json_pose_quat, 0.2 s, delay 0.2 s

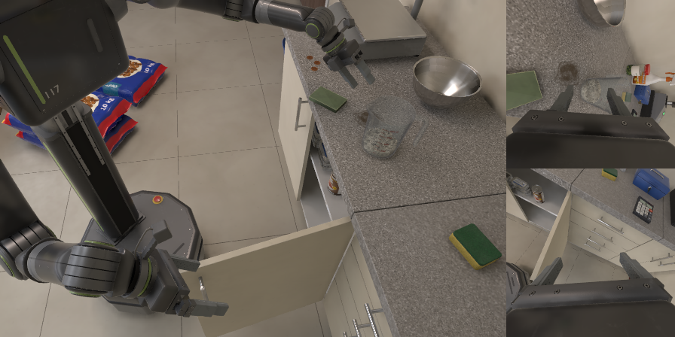R 627 -151 535, 47 52 -71, 88 -32 35, 110. L 584 579 513, 73 12 -68, 68 -25 69, 64. Camera 836 -287 1175, -37 50 -79, 80 60 0
{"right": {"position": [0.627, -0.151, 0.535], "rotation": [0.060, -0.720, -0.580, -0.377], "gripper": 0.110}, "left": {"position": [0.584, 0.579, 0.513], "rotation": [0.200, 0.711, 0.577, 0.349], "gripper": 0.064}}

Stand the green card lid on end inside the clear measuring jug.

{"right": {"position": [0.627, -0.152, 0.535]}, "left": {"position": [0.555, 0.585, 0.497], "rotation": [0.282, 0.635, 0.656, 0.295], "gripper": 0.074}}
